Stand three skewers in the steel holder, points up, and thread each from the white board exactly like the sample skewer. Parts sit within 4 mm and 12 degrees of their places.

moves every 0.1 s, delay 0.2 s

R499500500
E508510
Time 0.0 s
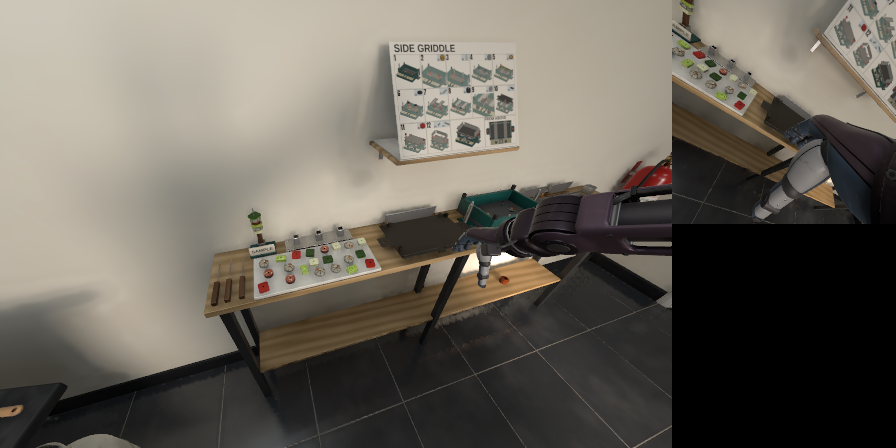C538 R568591333500600500493500600081t513490603i518589604m503590605r489590602l476588586e593510259 E496537

E525531
E543553
E549561
E538547
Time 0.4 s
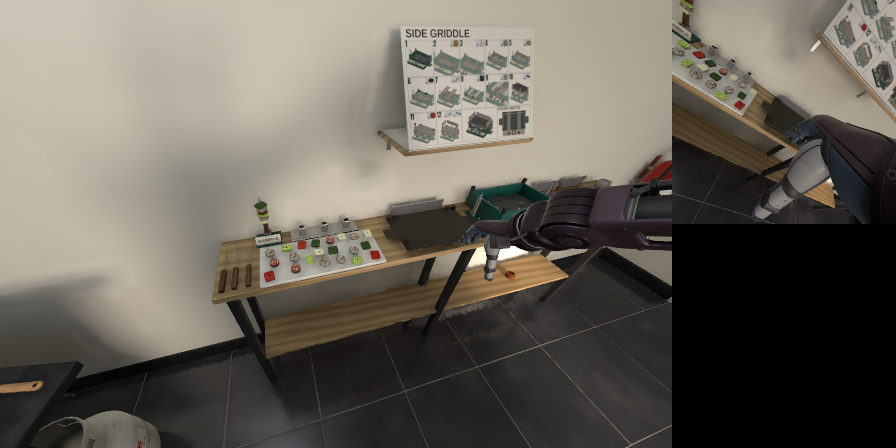C541 R573590330500600500498500600081t513490603i518589604m503590605r489590602l476588586e595509255 E499541

hold
hold
hold
hold
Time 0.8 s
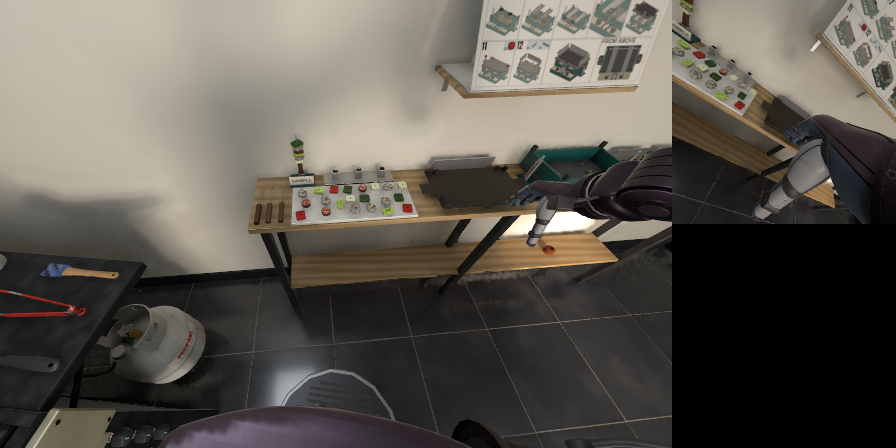C552 R588586320500600500514500599081t513490603i518589604m503590605r489590602l476588586e598505242 E508552

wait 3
Ri499500500m500496500r500499500
Ri498500500m500476497r500485501l500495502
Ri496500500m501455480r501459492l503472506
Ri496500500m502455466r502447467l506450491
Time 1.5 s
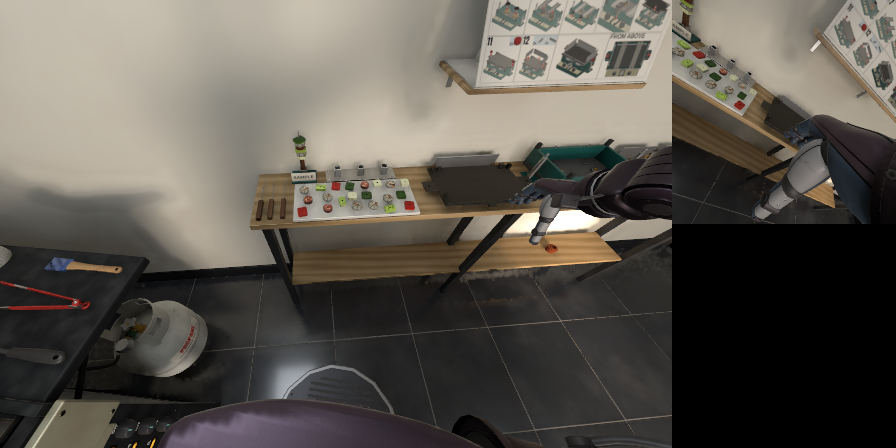C553 R588586319500600500514500599081t513490603i517589604m503587605r489589602l476588586e598505241 E508552

Rm501473462r502463457l506452467
Rr501485466l501474462
Rl501495475
Rr500499494l501501490
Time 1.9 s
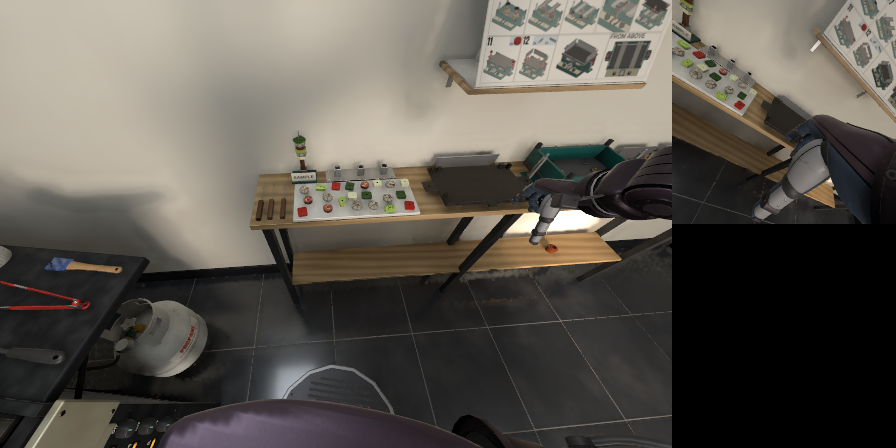C553 R588586319500600500514500599061t513490603i513588604m505538568r491534567l481532568e598505241 E508552

R498499499r500500496l501500496
R498495499l500501498e500496499
R499487500l500500499e500488500
R499479500e500480500
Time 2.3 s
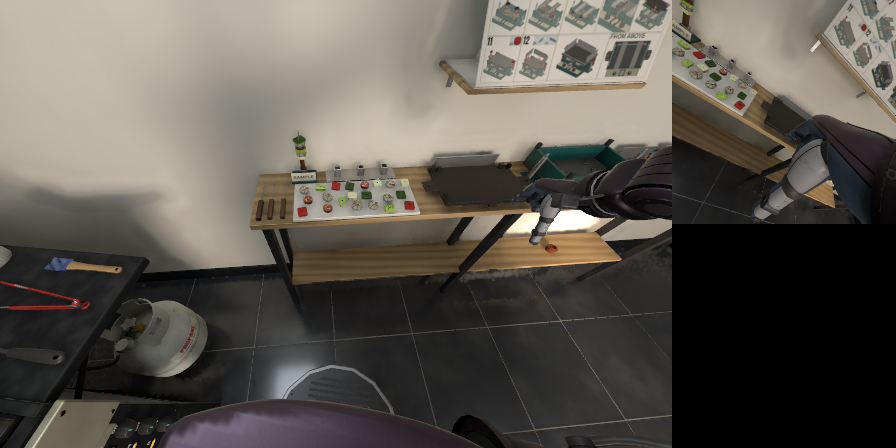C553 R588586319500600500514500599060t513489603i513588604m505537563r491533557l482532551e598505241 E508552

R499474500e499476499
R499474500e499476499
R499478500e501478500
R499487500e503486501
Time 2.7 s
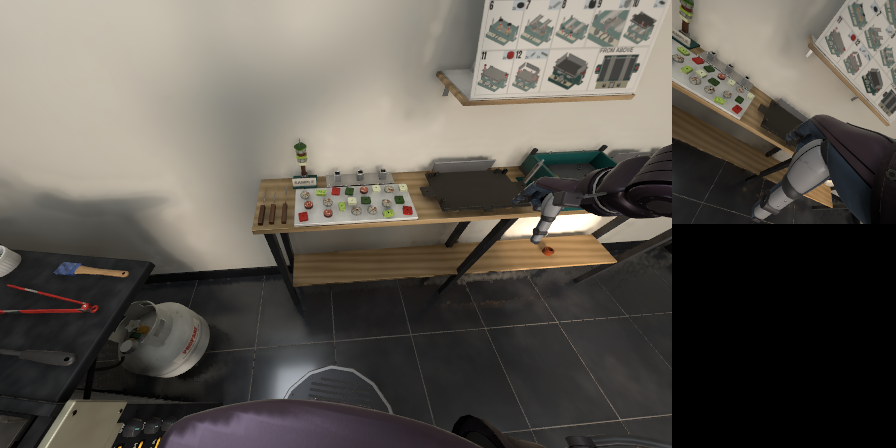C553 R588585319500600500514500599060t513489603i513588604m505537563r491534556l482533550e597505241 E508552

hold
hold
hold
hold
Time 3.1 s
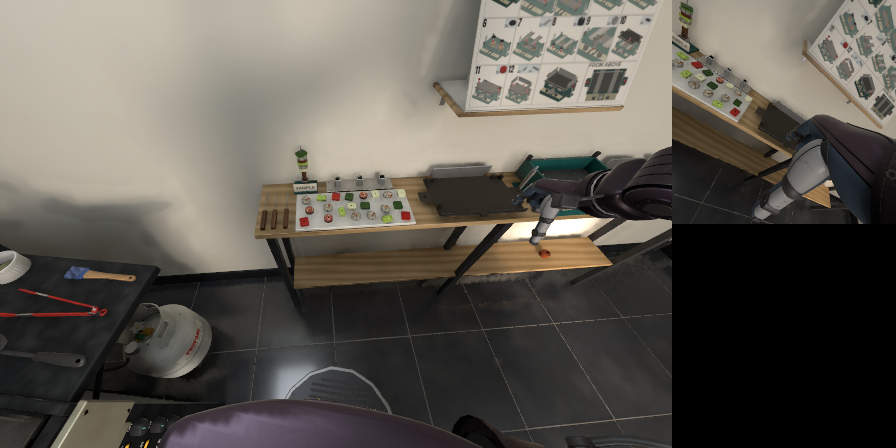C553 R588586319500600500514500599060t513489603i513588604m505537563r491534556l482533550e598505241 E508552

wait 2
R502500498500501500500
R508501496500502500500e507506492
R515504493501503501500e512512486
R521507490501504502500e516519482
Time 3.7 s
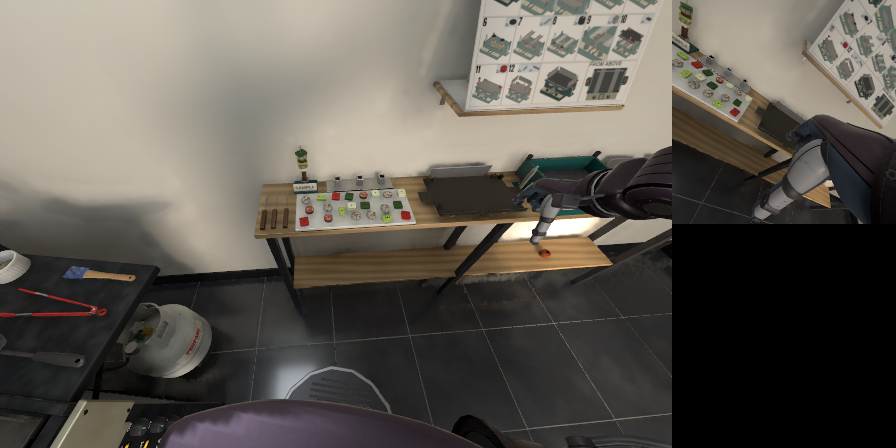C553 R589586319500600500514500599060t513489603i513588604m505537563r491534556l482533550e598505241 E508552

R524511487501504503500e518525478
R524517485500504504500e520531476
R522525484499503506500e521539476
R517533484498502508500e521547477
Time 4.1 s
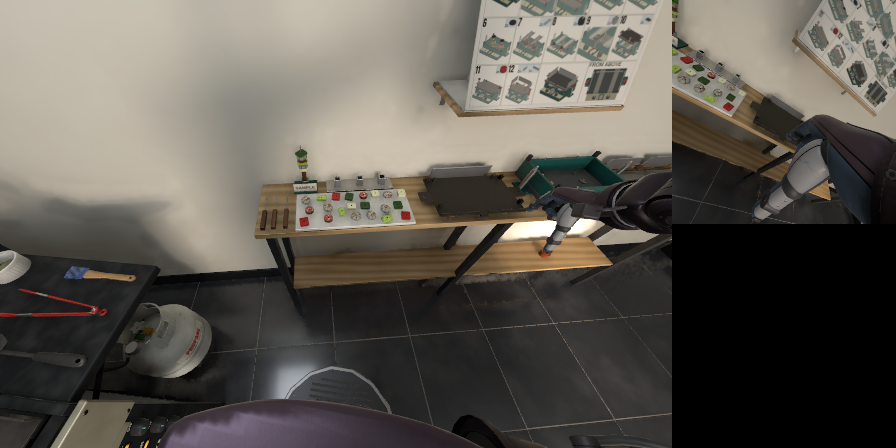C553 R596589315497600501519499598060t513489603i513588604m505537563r491534556l482533550e604512234 E508552

R508541485498499509500e519555481
R495548489497496510500e516560488
R481553495497492512500e512567497
R465555501497487513500
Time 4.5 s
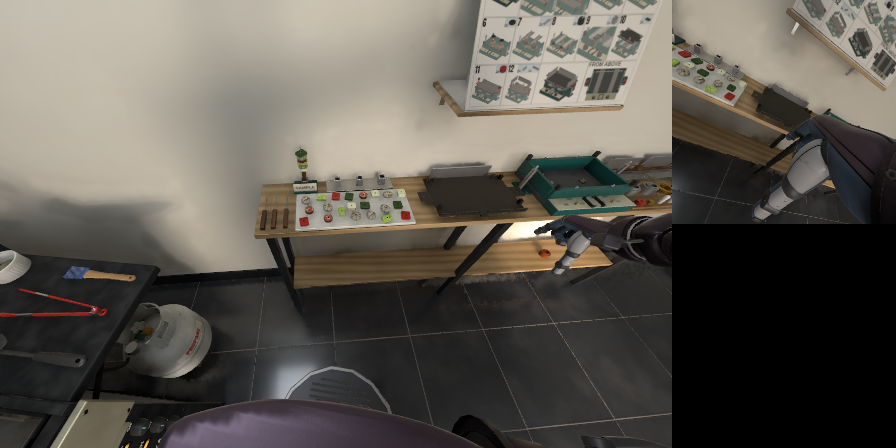C553 R603601309486599500521503598060t513489603i513588604m505537563r491534556l482533550e612530225 E508552

R449554508497482514500e502573515
R435549514498477513500e495570527
R421541520501472512500e488564540
R412534520503468511500e482557546
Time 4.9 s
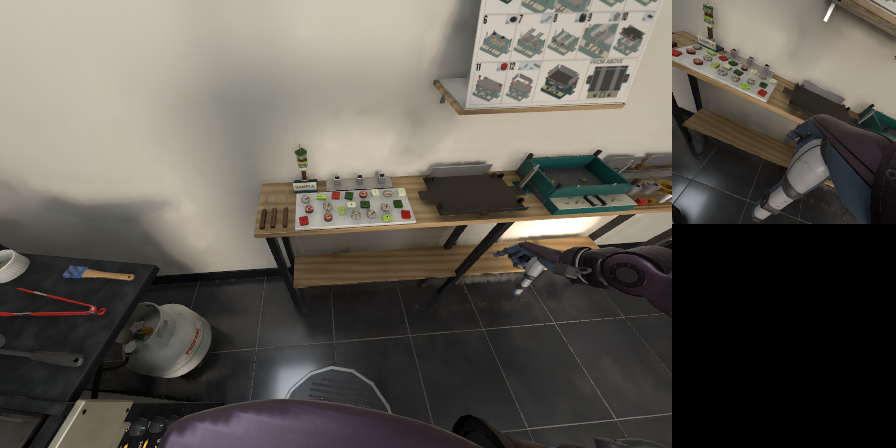C553 R591622308469595492504510599060t513489603i513588604m505537563r491534556l482533550e615557226 E508552

R407523519504466509500e477547552
R405513516506464507500e472538556
R408505512507464506500e468528557
R412500508509464504500e465519557
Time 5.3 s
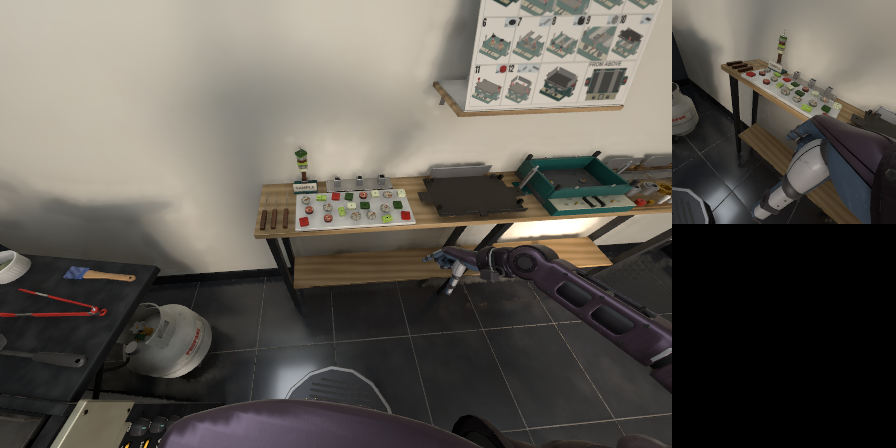C553 R557637315462590478460505592060t513489603i513588604m505537563r491534556l482533550e608581244 E508552

R421496503510465502500e465510553
R430493499510467501500e465504548
R442492496509470500500e468499541
R451493494508474499500e471496535
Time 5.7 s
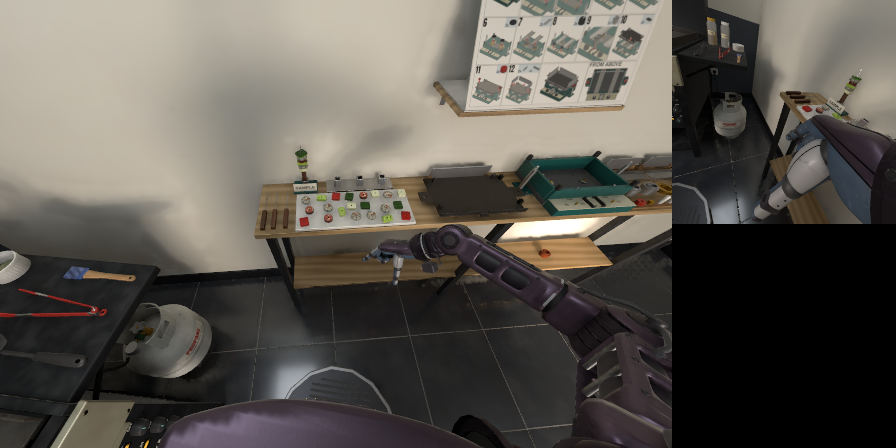C553 R522638318470591471421493561060t513489603i513588604m505537563r491534556l482533550e595590267 E508552

R462494494507479499500e475494528
R471495495506483499500e480494521
R480496496505488499500e485495515
R488498497503493499500e492496509
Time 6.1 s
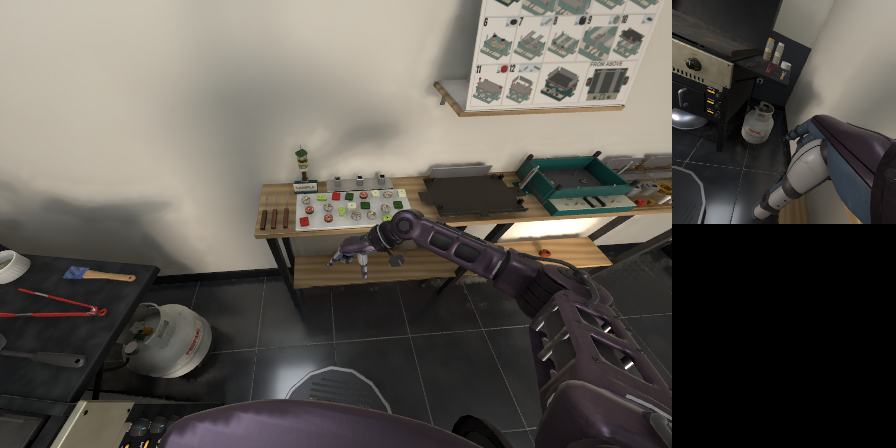C553 R503636317481594472404489527060t513489603i513588604m505537563r491534556l482533550e583589282 E508552

Re497499503
R498499499
hold
hold
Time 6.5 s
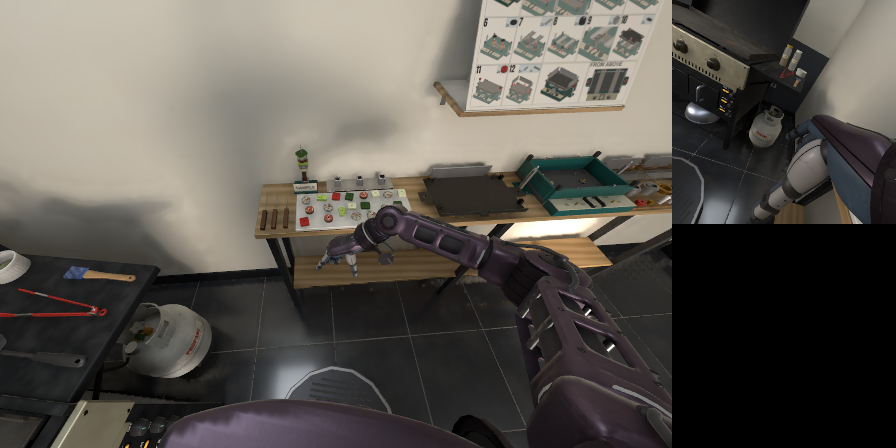C553 R498635316486596474402489514060t513489603i513588604m505537563r491534556l482533550e579587286 E508552

hold
hold
hold
R498500499
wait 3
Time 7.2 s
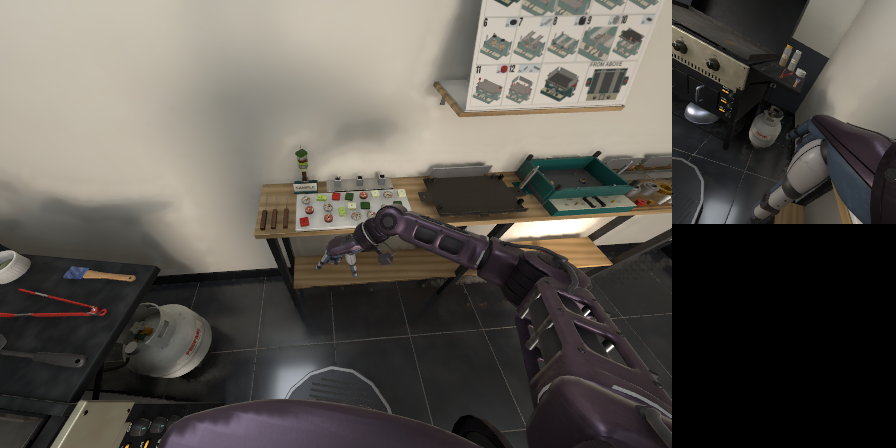C553 R497635316485596474402489515060t513489603i513588604m505537563r491534556l482533550e579587286 E508552

B503501501
B511504505
B522509510
B534514516
B544518521
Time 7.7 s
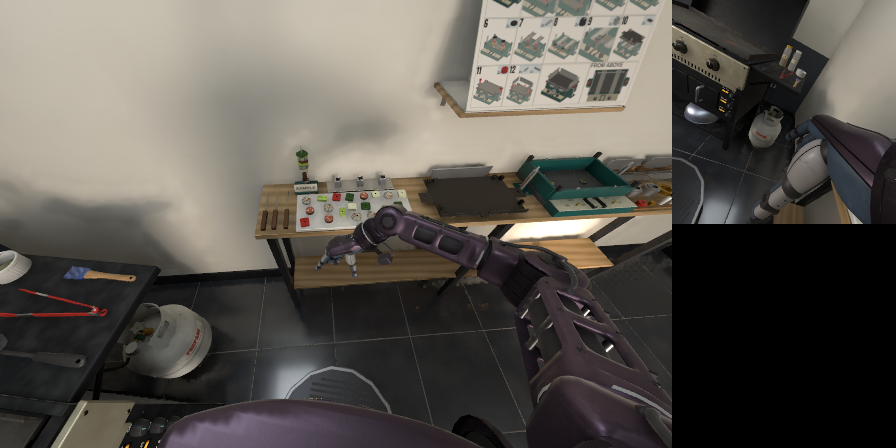C553 R497635316485596475402489515060t513489603i513588604m505537563r491534556l482533550e578587287 E508552

B553522525
B558524527
B561525529
B562526530
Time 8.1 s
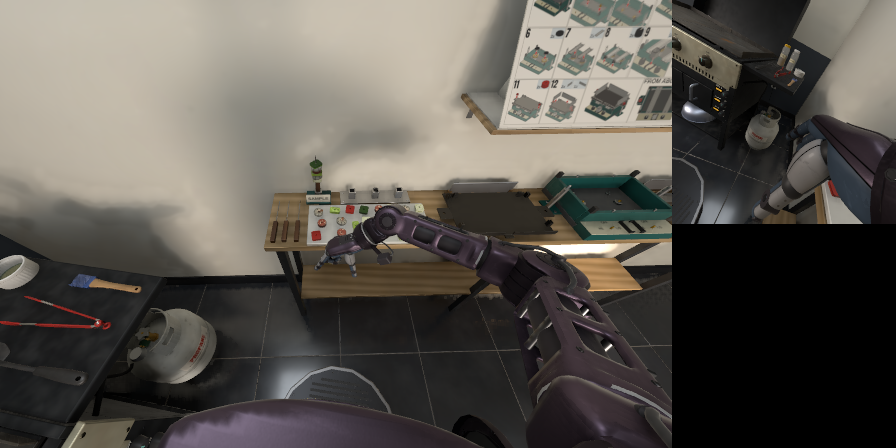C553 R497635316485596475402489515060t513489603i513588604m505537563r491534556l482533550e578587287 E508552

B561526529
B557524526
B550521524
B542517520
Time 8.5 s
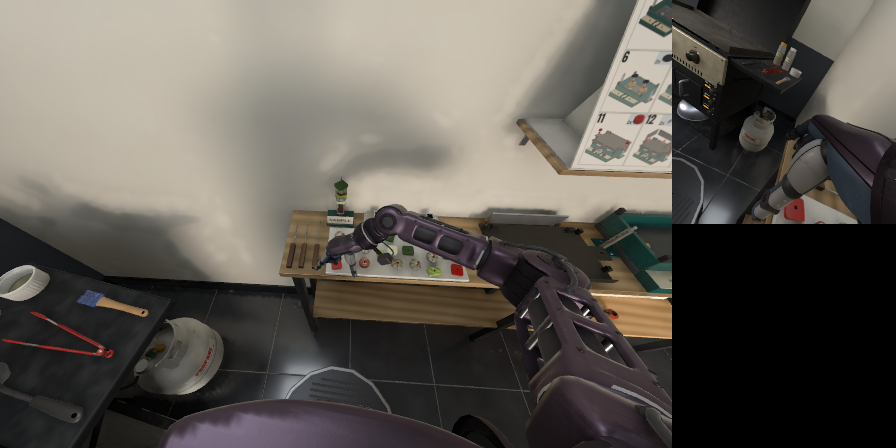C553 R497635316485596474402489515060t513489603i513588604m505537563r491534556l482533550e578587286 E508552

B532512515
B520508509
B509504504
hold
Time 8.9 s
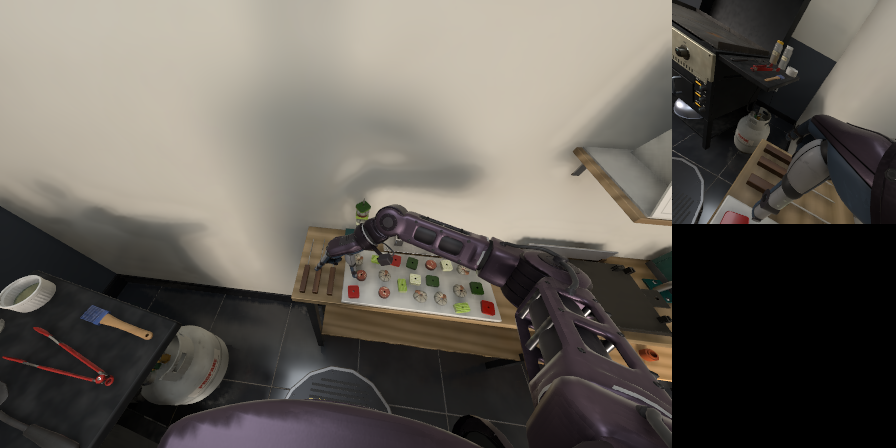C553 R497635315486596474402489515060t513489603i513588604m505537563r491534556l482533550e579587285 E508552

hold
hold
hold
hold
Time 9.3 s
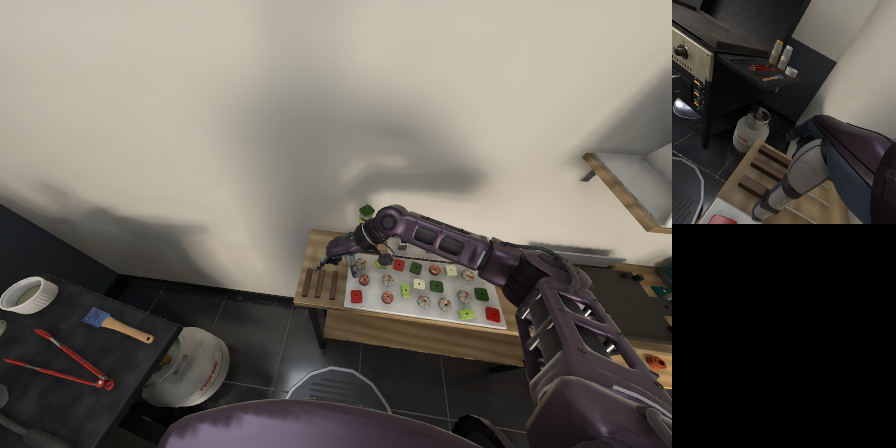C553 R497635316486596475402489515060t513489603i513588604m505537563r491534556l482533550e579587286 E508552

hold
hold
hold
R499501500t500512501i500488501
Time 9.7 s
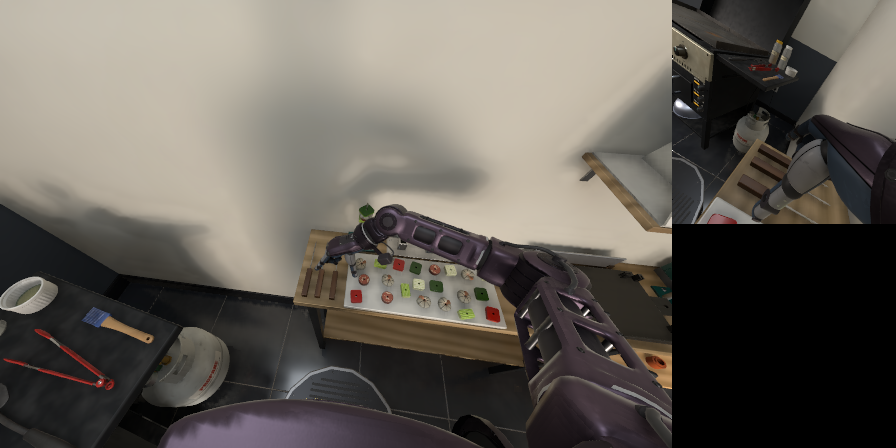C553 R497635316485596474402489515060t513489603i513588604m505537563r491534556l482533550e579587286 E508552

R499504502
R499506503t500514500i500488500
R499507503501500500500t500512500i500490500
R499507504t500513500i500488500
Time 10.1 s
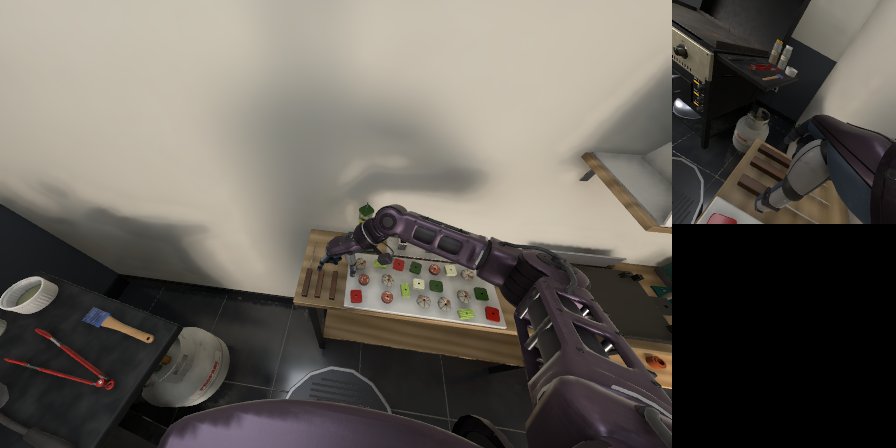C553 R497635316485596474402489515047t513498605i513578606m505537563r491534556l482533550e578588286 E508552

R500509505t500514500i500488500
R500510506501500499500t500504500i500495500
R500512506502500499500t500509499i500492499m500500499r500500499l500500499
R500513507t500501500i500496500
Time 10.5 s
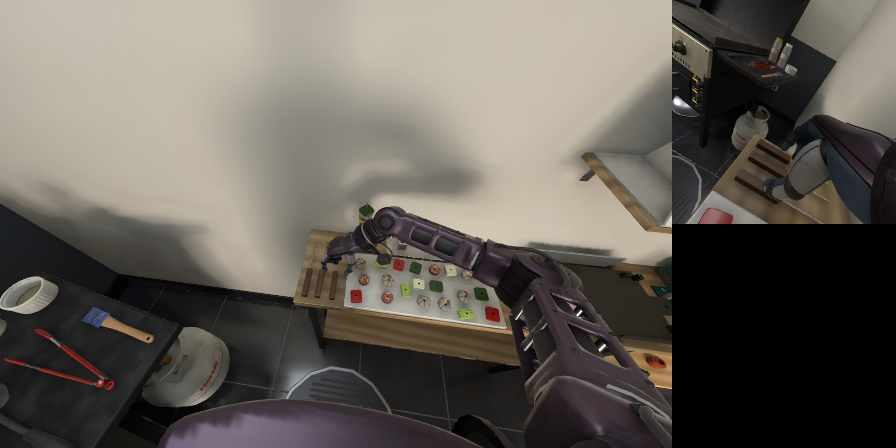C553 R498639318485596475402489515025t513513604i513564606m505537563r491534556l482533550e577589286 E508552

R500513507502500500500t500503500
R499511507t500506499i500493499
R499510506t501519495i502480494m500500498r500501498l501501498
R500509505501500499500t500504499i500495499m501500500r500501500l501500500
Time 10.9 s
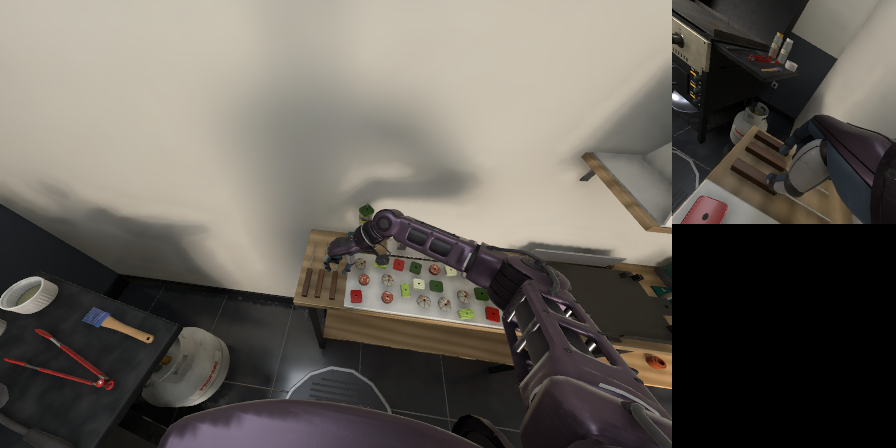C553 R498644321486596477402489514017t513518604i513559605m505537562r491534555l482533550e574591286 E508552

R500508504t500495501i499507501m500500501r500500501l500500501
R499507503501500500500
R499506502501500500500l500500501
R499504502i500503501
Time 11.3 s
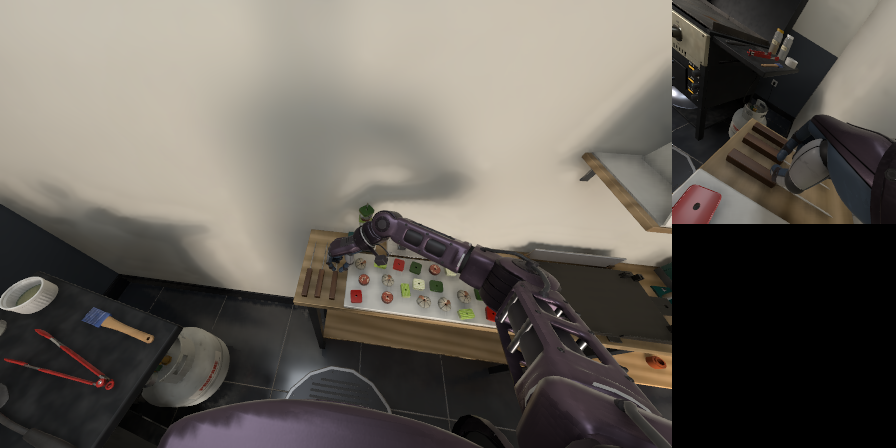C553 R498648324486597478402489514005t513526603i513551604m505537562r492534555l482533549e572593286 E508552

hold
R499501500
R499500500
hold
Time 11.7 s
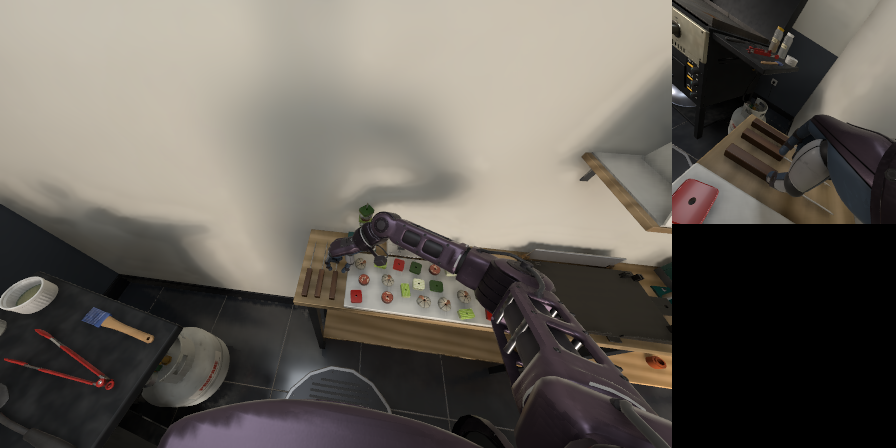C553 R498650325486597479402489514015t513520604i513559605m505537562r491534556l482533550e571594286 E508552

hold
hold
R497507500
R496515500
R496518499
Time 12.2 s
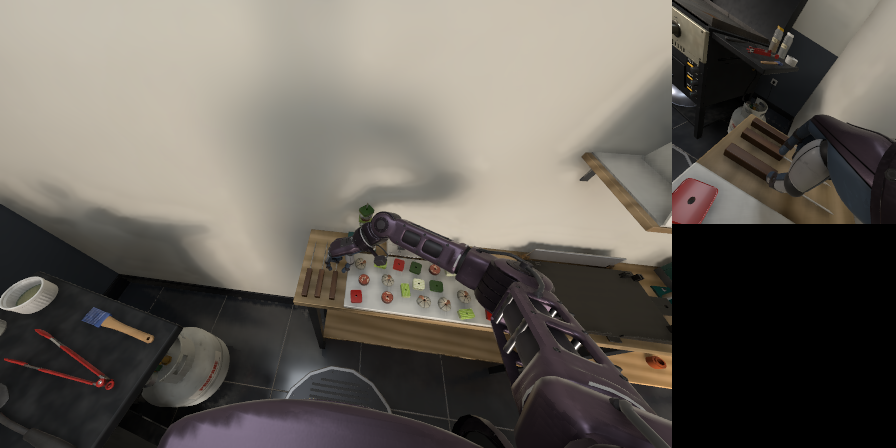C553 R498650325486597479402489514015t513520604i513559606m505537562r491534556l482533550e571594286 E508552

R497517499
R498515500
R498513499t500504501i500494500
R499508499501499500500
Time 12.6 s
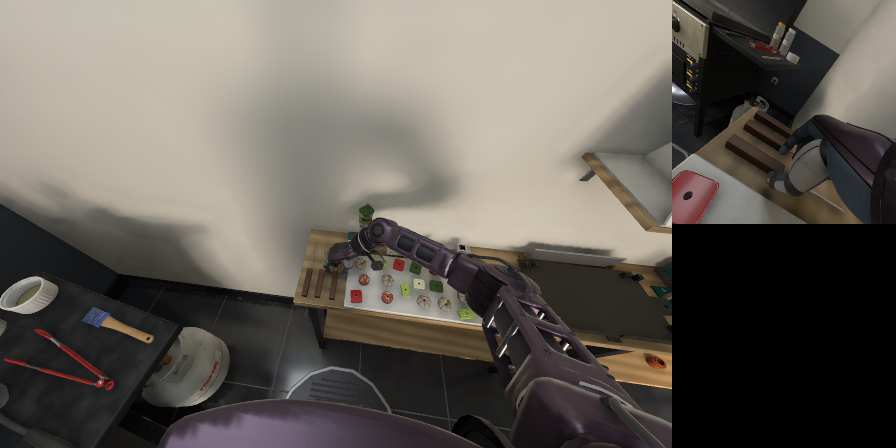C553 R497657325486597479402489514015t513520604i513559606m505537562r491534556l482533550e568597286 E508552

Rt500504500i500494499
R499500500t500505500i501494500
R499500500t499506500i500495500
Ri500495500
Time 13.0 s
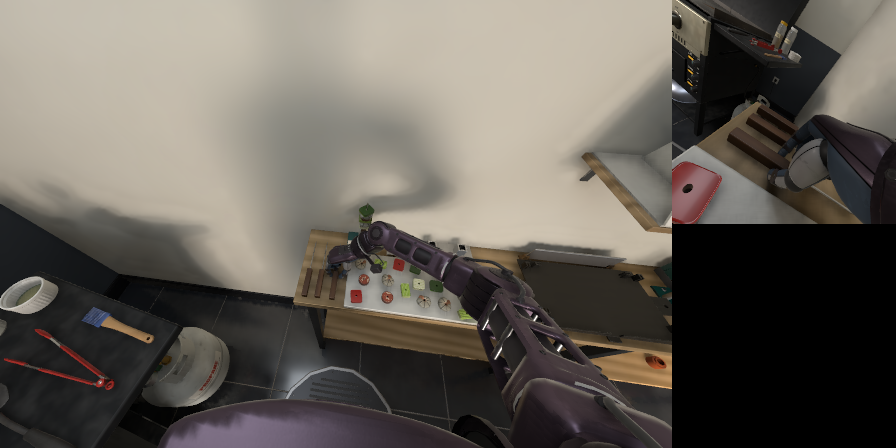C553 R497660325486597479401489513008t513524605i513553605m505537562r491534556l482533550e566599285 E508552

Rt500504498i500496498
Rt501509496i502491496m500500498r500500498l500500498
Rt501514495i502487495m500500497l501500498
Rr500500497
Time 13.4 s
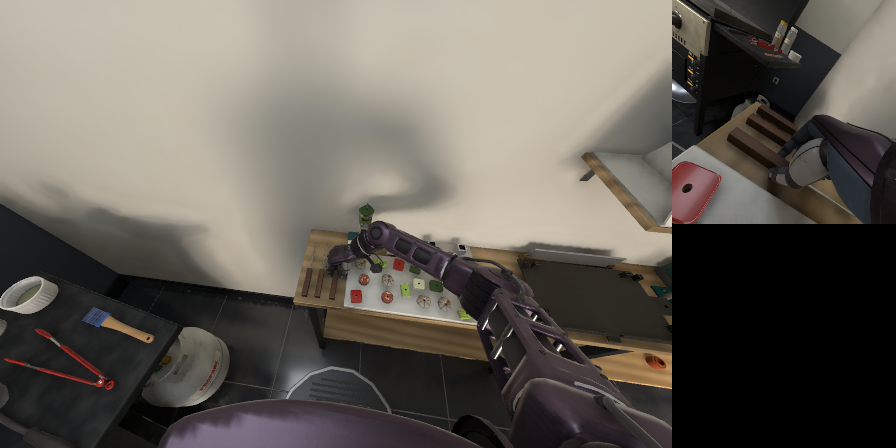C553 R497660325486597480401489513006t513526605i513551606m505537562r491534555l482533550e566599285 E508552

Rm500500497l501500498
Rr500500498
R499494499t502519493i503482492m500500497r500500498l500500498
R499483499t503521492i504480491r500500498l500500498e508490504
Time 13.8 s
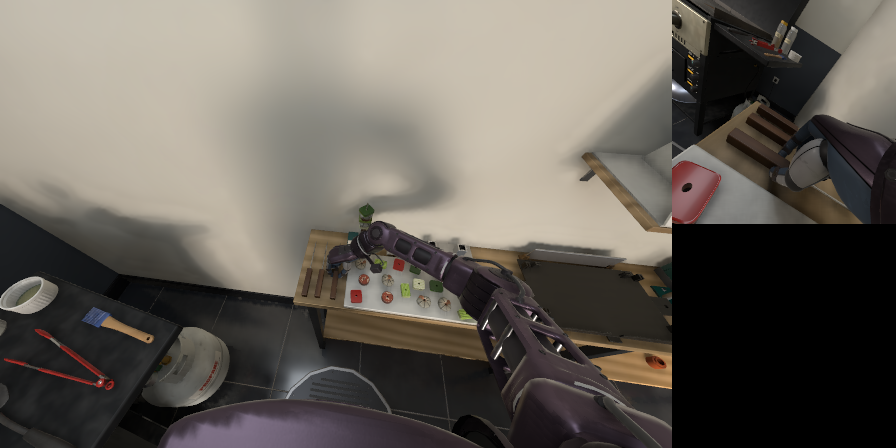C553 R497660325486597480401489513005t513527604i513550605m505537559r492534553l483533547e566599285 E508552

R502471498501500500500t503522492i504479491m500500497r500500498e516484504
R505463496504500499500r500500498l500501498
R510463493510500498500m500500498r500500498
R515469490515501497500t503522491m500500498r500501498l500501498
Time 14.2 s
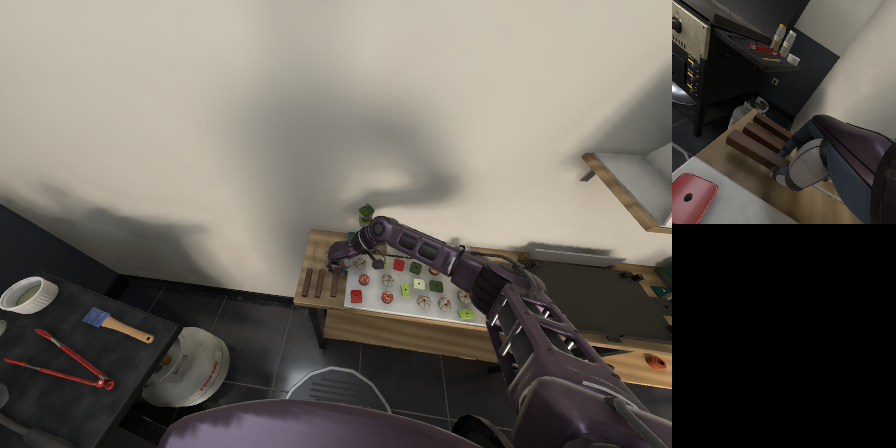C553 R498652325486597481401489513004t513527604i513550605m505537556r492533550l482533545e569596286 E508552

R519476487518501497500
R520478486519500497500
R519478486520500497500
R518479487520500497500t503521492i504478490m500501499r500501499l500501499
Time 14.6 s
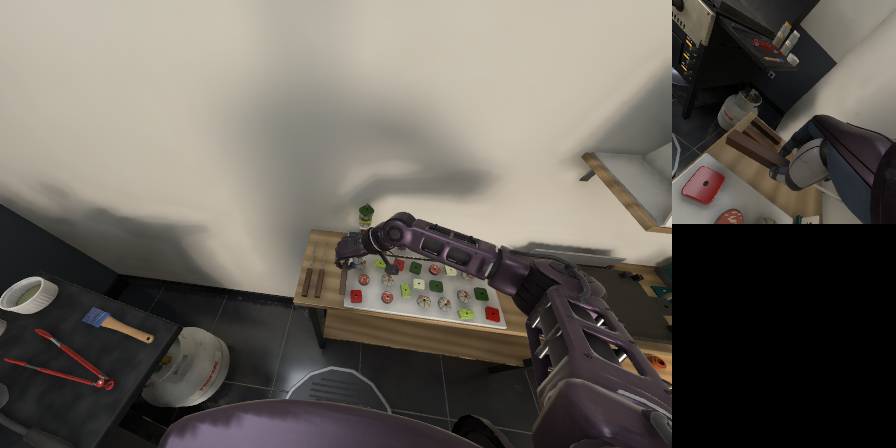C553 R505640321490600502401490512004t513527604i513550605m505537554r492534548l482534543e582588283 E508552

R519480489520500497500
R520482491520501497500
R521485494520501497500
R520488496519500496500
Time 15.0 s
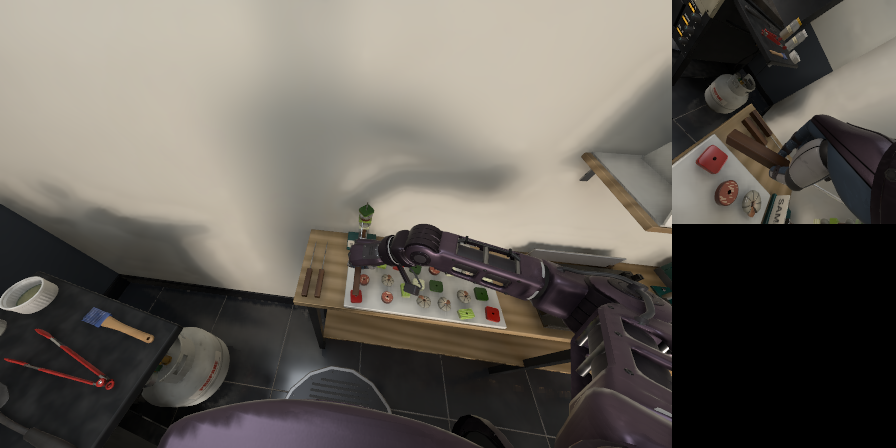C553 R513632318494595529401491509004t513527604i513550605m505538553r492535547l482535542e594584273 E508552

R521490500519500496500
R522492504520501496500
R523494507520501497500
R524497510520500497500
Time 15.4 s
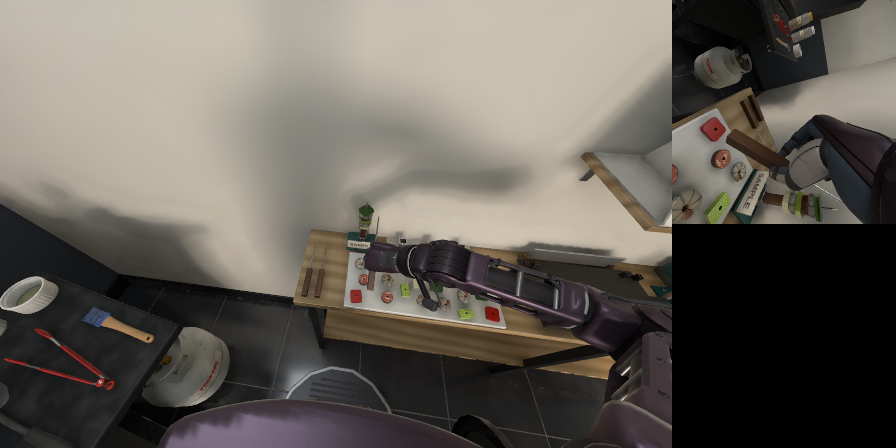C553 R522627318499584554401493508004t513527604i513550605m505538553r492535547l482535542e602582263 E508552

R524500515520500496500
R525503519520501496500
R524504522520501497500
R525505523520501497500
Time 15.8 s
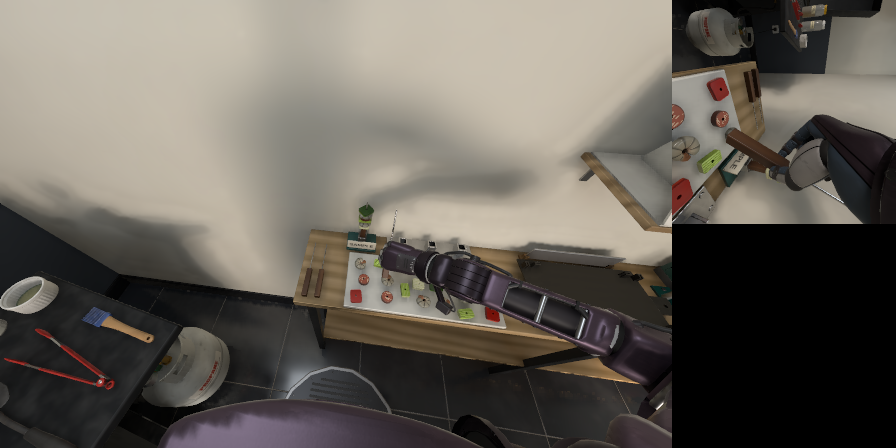C553 R532625323503566575400496507004t513527604i513550605m505538553r492535547l482535542e606582253 E508552

R525506523520501496500
R525507523520501496500
R523508524519501497500
R521509527517501497500
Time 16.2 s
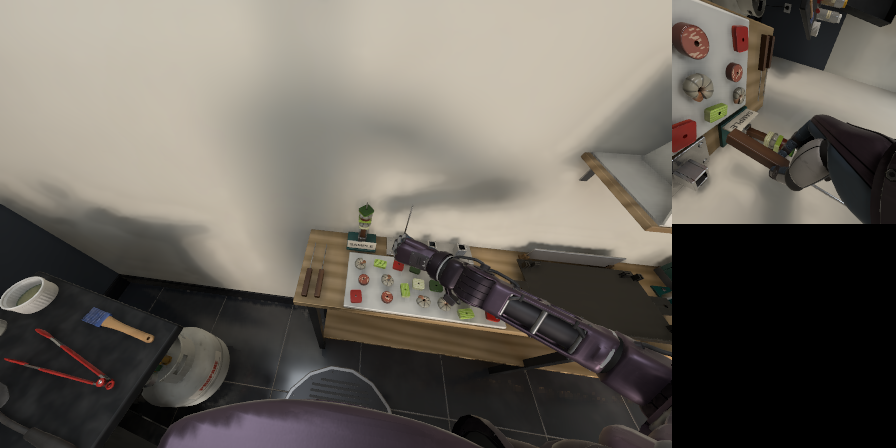C553 R542627333506543590400498507004t513527604i513550605m505538553r492535547l482535542e605587246 E508552

R516510528513501497500
R510509527
R505507520
R501503510
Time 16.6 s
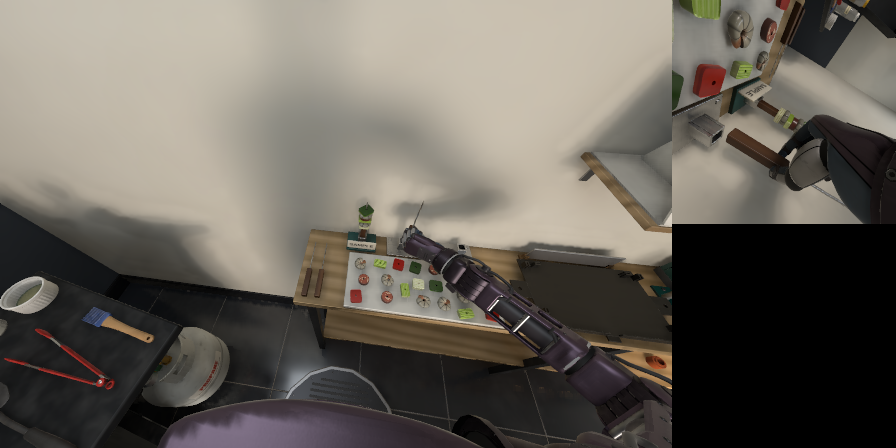C553 R550630344508523597400500508004t513527604i513550605m505538553r492535547l482535542e600598243 E508552

hold
R499499499
hold
hold
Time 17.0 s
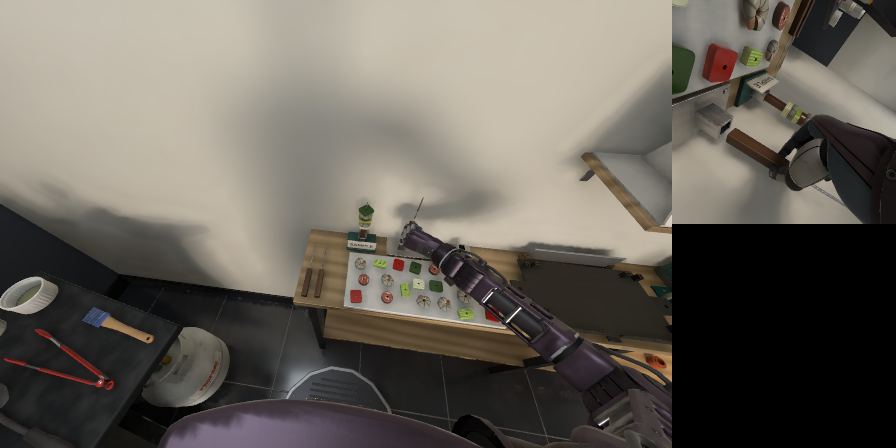C553 R551631348508522597400501508004t513527604i513550605m505538553r492535547l482535542e598599247 E508552

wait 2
R498501500500500501500
R497503500
R497504500500501501500
R498504500500501501500
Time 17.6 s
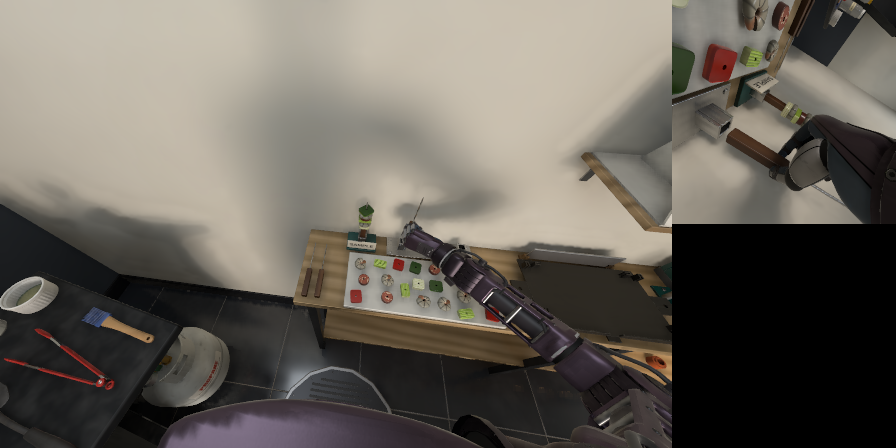C553 R551631348508523597400500508004t513527604i513550605m505538553r492535547l482535542e598599247 E508552

R498504500
R498504500
R499505500
R499505500
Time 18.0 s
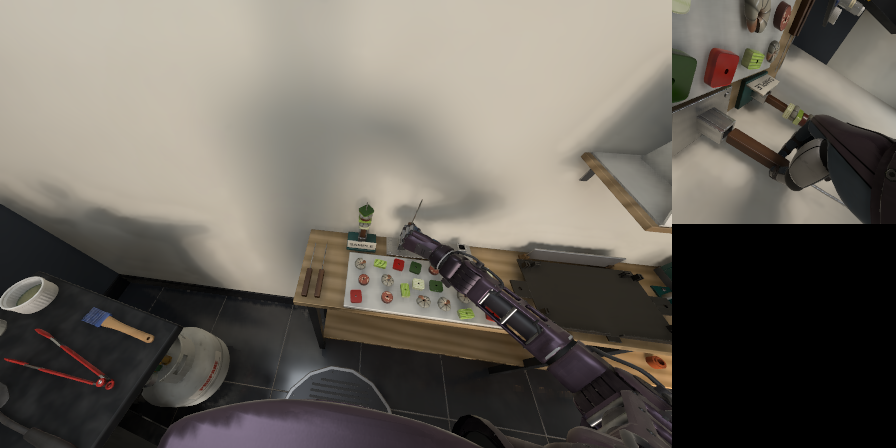C553 R551633348508523597400499509004t513527604i513550605m505538553r492535547l482535542e596601246 E508552

R499504500
R499502500
hold
hold
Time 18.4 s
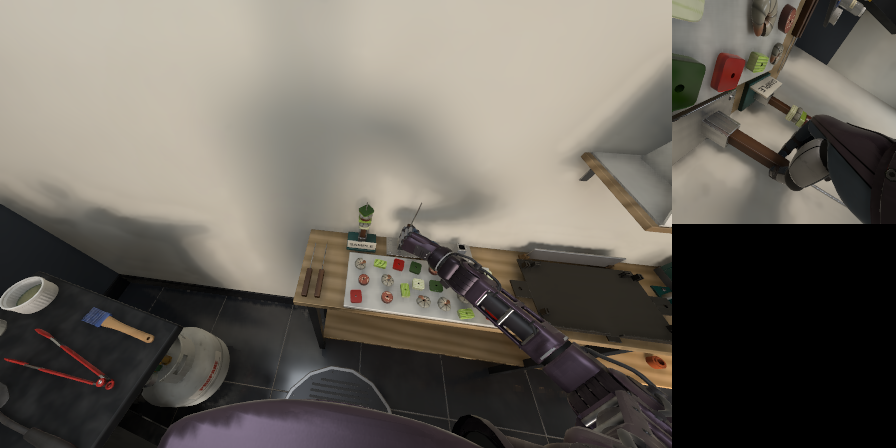C553 R551635348508523597400499509004t513527604i513550605m505538553r492535547l482535542e595602246 E508552

R499507499
R499515499
R499519500
R499516500
